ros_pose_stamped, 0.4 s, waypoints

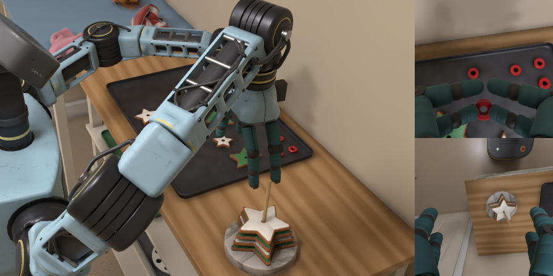R 399 -258 370, 0 0 -100, 0 100 0, 112, tips 19 -66 131, 19 66 131, -19 66 131, -19 -66 131. L 686 232 95, 53 -2 -85, -5 -100 -1, 2, tips 19 11 107, 19 -8 105, -19 -14 109, -19 14 109. Base. Camera 73 -852 912, 31 73 -61, 93 -37 4
right_pose: {position: {x: 0.3986, y: -0.2578, z: 0.3698}, orientation: {x: 0.000, y: -1.000, z: -0.001, w: 0.001}}
right_gripper: {position: 0.1117}
right_thumb: {thumb_x: 0.0186, thumb_y: -0.0658, thumb_z: 0.1312}
right_index: {index_x: 0.0186, index_y: 0.0657, index_z: 0.1312}
right_middle: {middle_x: -0.0186, middle_y: 0.0657, middle_z: 0.1312}
right_ring: {ring_x: -0.0186, ring_y: -0.0657, ring_z: 0.1312}
left_pose: {position: {x: 0.6864, y: 0.2320, z: 0.0947}, orientation: {x: 0.961, y: -0.026, z: 0.274, w: 0.003}}
left_gripper: {position: 0.0025}
left_thumb: {thumb_x: 0.0186, thumb_y: 0.0107, thumb_z: 0.1066}
left_index: {index_x: 0.0186, index_y: -0.0080, index_z: 0.1053}
left_middle: {middle_x: -0.0186, middle_y: -0.0140, middle_z: 0.1089}
left_ring: {ring_x: -0.0186, ring_y: 0.0138, ring_z: 0.1087}
base: {forward: 0.0000, left: 0.0000, turn_left: 0.000}

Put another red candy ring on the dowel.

right_pose: {position: {x: 0.3985, y: -0.2582, z: 0.3697}, orientation: {x: 0.000, y: -1.000, z: -0.001, w: 0.001}}
left_pose: {position: {x: 0.6272, y: 0.0787, z: 0.1516}, orientation: {x: 0.957, y: -0.126, z: 0.259, w: 0.031}}
left_gripper: {position: 0.0023}
left_thumb: {thumb_x: 0.0186, thumb_y: 0.0106, thumb_z: 0.1065}
left_index: {index_x: 0.0186, index_y: -0.0078, index_z: 0.1049}
left_middle: {middle_x: -0.0186, middle_y: -0.0082, middle_z: 0.1049}
left_ring: {ring_x: -0.0186, ring_y: 0.0079, ring_z: 0.1048}
